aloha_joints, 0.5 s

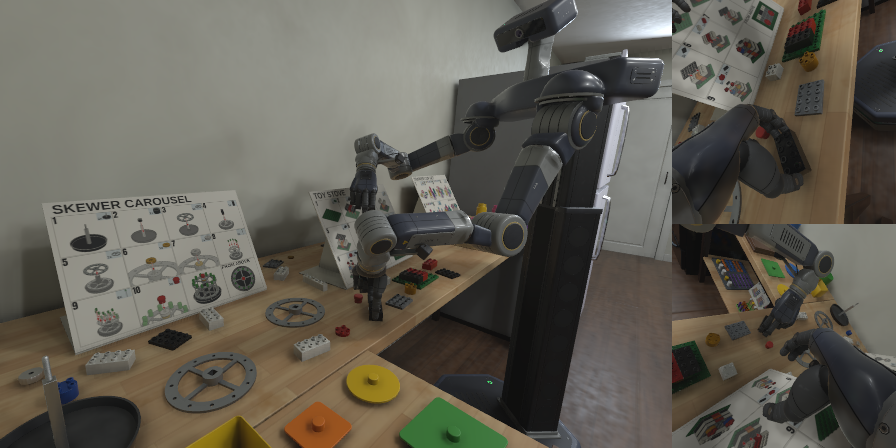R joints 19 69 -72 78 82 -69 -28, 503 40 196, -1 0 -100, 17 99 0, 71, tips 15 4 124, 23 89 125, 6 90 125, -10 40 66, -22 39 60. L joints 24 42 -8 49 40 -104 -110, 510 267 22, 0 0 -100, 11 99 0, 57, tips 16 -11 124, 24 -84 125, 7 -84 125, -10 -41 57, -21 -41 52. Torso joints 630. Base. Camera 634 961 373, -4 -98 -21, -100 3 2
[0.419, 0.726, -0.147, 0.847, 0.697, -1.808, -1.918, 0.60, 0.016, -0.011, 0.124, 0.024, -0.084, 0.125, 0.007, -0.084, 0.125, -0.010, -0.041, 0.057, -0.021, -0.041, 0.052, 0.335, 1.201, -1.263, 1.368, 1.437, -1.202, -0.496, 0.74, 0.015, 0.004, 0.124, 0.023, 0.089, 0.125, 0.006, 0.090, 0.125, -0.010, 0.040, 0.066, -0.022, 0.039, 0.060, 0.630, 0.000, 0.000, 0.000]

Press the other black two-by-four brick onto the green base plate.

[0.404, 0.656, -0.121, 1.062, 0.711, -1.883, -1.763, 0.44, 0.018, -0.045, 0.116, 0.023, -0.066, 0.123, 0.006, -0.066, 0.121, -0.010, -0.044, 0.055, -0.021, -0.041, 0.052, 0.336, 1.201, -1.263, 1.370, 1.437, -1.202, -0.496, 0.74, 0.015, 0.004, 0.124, 0.023, 0.089, 0.125, 0.006, 0.090, 0.125, -0.010, 0.040, 0.066, -0.021, 0.039, 0.060, 0.630, 0.000, 0.000, 0.000]
